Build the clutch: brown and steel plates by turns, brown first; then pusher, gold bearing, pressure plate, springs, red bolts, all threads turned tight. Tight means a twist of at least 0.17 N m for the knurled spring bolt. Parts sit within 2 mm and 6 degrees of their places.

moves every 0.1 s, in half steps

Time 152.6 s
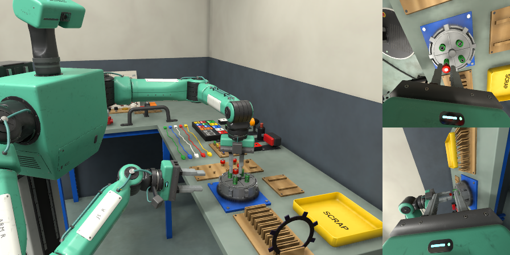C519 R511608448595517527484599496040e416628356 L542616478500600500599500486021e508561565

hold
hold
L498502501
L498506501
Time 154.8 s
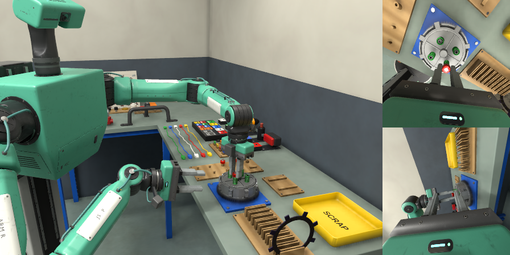C519 R511608448595517527484599496040e416628356 L542619478500600500562500422021e508562565

L498498499498608501500e501494498
L498498499498608501500
L498498499500608500500
L498498499500610500500
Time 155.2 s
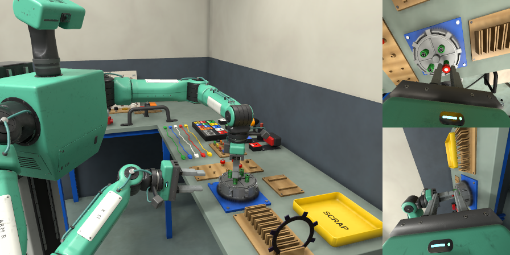C519 R511608448595517527484599496040e416628356 L542619478500600501485501401021e508561565

L498498499498610501500e502496493
L498498499498608501500
L498498499498608501500
L498498499500610500500e502498493
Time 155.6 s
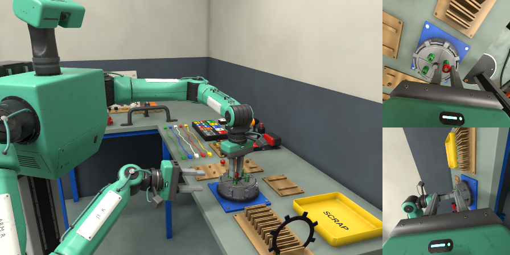C519 R511608448595517527484599496040e416628356 L542619478500600501411500454021e508561565

L498498499500608500500
L498498499498608501500
L498498499499610502500e501496498
L498500499501610502500
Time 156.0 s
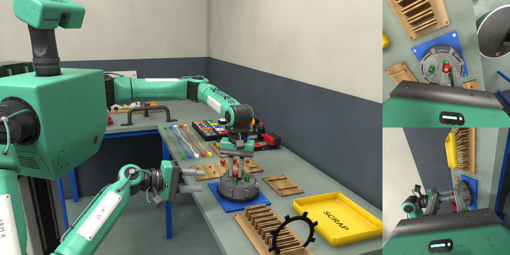C519 R511609448595517527484599496040e416628356 L542619478500600501406499535021e508560564

L498500499500608500500
L498500499498608501500
L498500499498608501500e500496500
L498500499500608500500
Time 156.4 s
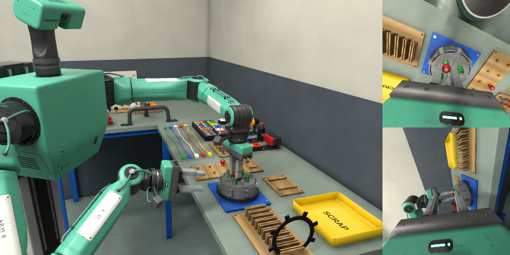C519 R511608448595517527484599496040e417628356 L542619478500600501462499593021e508560564

L498500499500610500500
L498500499498608501500
L498500499498608501500e500498500
L498500499500606500500
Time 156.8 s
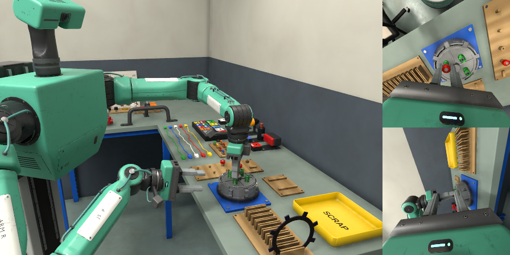C519 R511608448595517527484599496040e416628356 L542619478501600501533499594021e508559565

L498500499500588500500
L498500499500560500500
L498500499500532500500
hold
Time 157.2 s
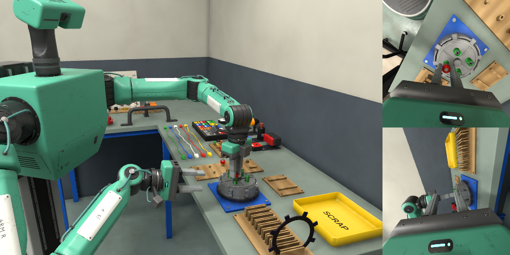C519 R511608448595517527484599496040e416628356 L542619478501600501574499568021e508559565

hold
L498498499500500500500
hold
hold
hold
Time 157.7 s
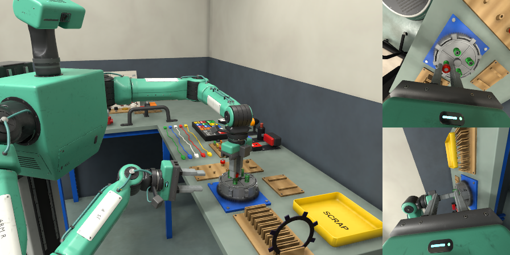C519 R511608448595517527484599496040e416628356 L542619478501600501574499567021e508559565

L498498499500476500510
L498500499500450500500
L498500501500426500500
L499498502500408500500e500500500
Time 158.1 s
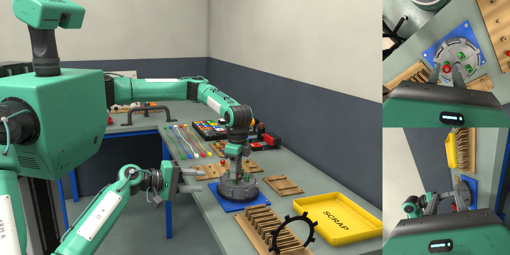C519 R511608448595517527484599496040e416628356 L542620478500600501539499592031e508560565

L499496502500398500500
L498496501500398500500
L498498499500396500500
L498500501502396499500e501502496
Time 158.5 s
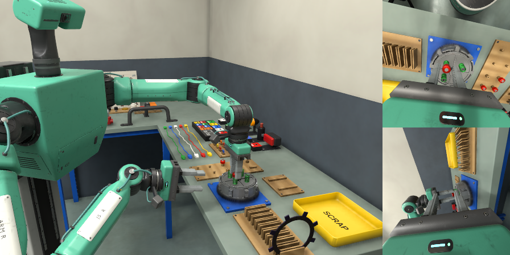C519 R511608448595517527484599496040e417629356 L542619478500600500472500596031e508561565

L498500501502398499500
L498498499499398498500
L498498499499398498500e500502500
L498498501500396500500
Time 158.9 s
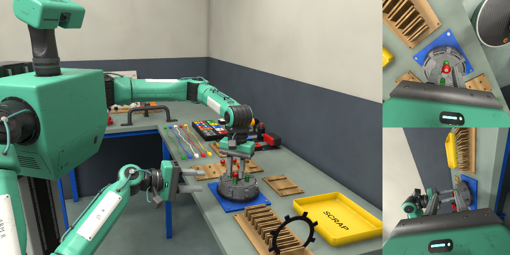C519 R511608448595517527484599496040e416628356 L542619478501600501408500539031e508561565

L498498501500396500500
L498498501500396500500e502502493
L498496501500398500500
L498496501500398500500
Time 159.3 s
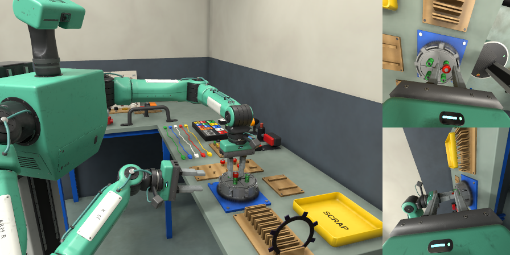C519 R511608448595517527484599496040e416628356 L542619478500600501408500462031e508562565

L496500501500398500500e502502493
L498498501500398500500
L498498499500396500500
L498498501500396500500
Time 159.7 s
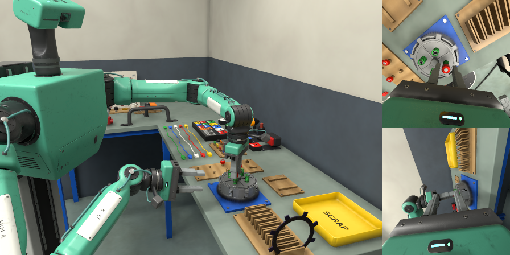C519 R511608448595517527484599496040e416628356 L542619478500600500462500407031e508563565

L498498501500396500500e502502493
L498498501500398500500
L498498499500398500500
L496500501502396499500e501506496
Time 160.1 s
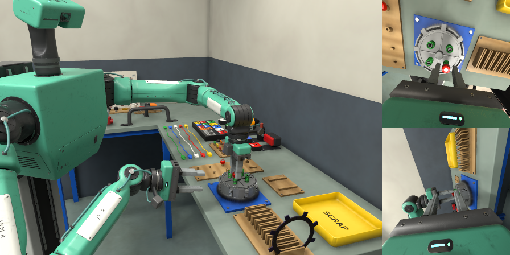C519 R511608448595517527484599496040e416628356 L542620478499600500539500408031e508564565

L498498501501398498500
L498498501499402498500e501498498
L498498501500418500500
L498496501500442500500
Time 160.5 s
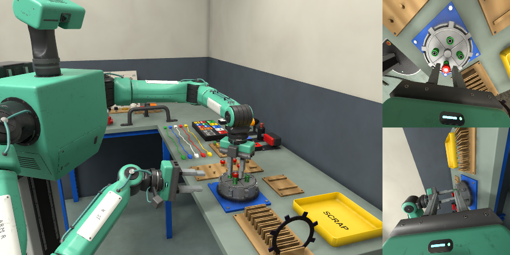C519 R511608448595517527484599496040e416628356 L542619478500600501588500452031e508563565

L498498499500470500500
L498498499500490500500
L498498501
hold
L498498501499500498484
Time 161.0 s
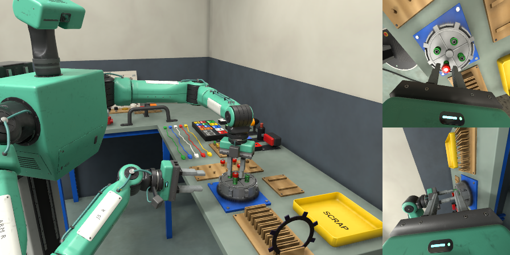C519 R511608448595517527484599496040e416628356 L542619478500600501592500460031e508564565

hold
hold
hold
L498498501500504500500
